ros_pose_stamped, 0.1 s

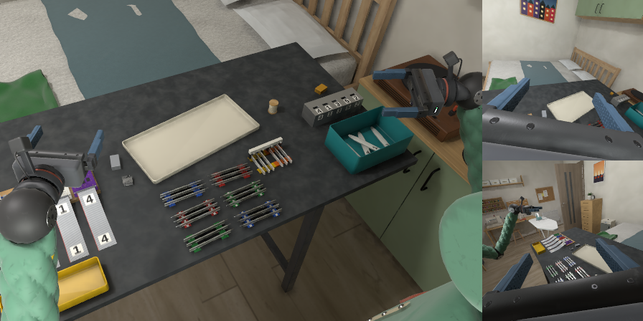R 574 -268 440, 42 90 -10, 91 -42 7, 110. L 690 414 437, 89 -44 -14, -44 -90 0, 110. Camera 43 385 1058, 57 -32 -76, -41 -91 7
right_pose: {position: {x: 0.5745, y: -0.2684, z: 0.4401}, orientation: {x: -0.612, y: -0.421, z: -0.578, w: 0.339}}
right_gripper: {position: 0.1100}
left_pose: {position: {x: 0.6897, y: 0.4136, z: 0.4365}, orientation: {x: 0.735, y: -0.170, z: 0.639, w: 0.149}}
left_gripper: {position: 0.1100}

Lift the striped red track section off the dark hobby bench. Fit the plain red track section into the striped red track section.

right_pose: {position: {x: 0.5975, y: -0.2423, z: 0.4078}, orientation: {x: -0.622, y: -0.453, z: -0.546, w: 0.331}}
right_gripper: {position: 0.0700}
left_pose: {position: {x: 0.6904, y: 0.3904, z: 0.4053}, orientation: {x: 0.730, y: -0.231, z: 0.630, w: 0.130}}
left_gripper: {position: 0.0700}
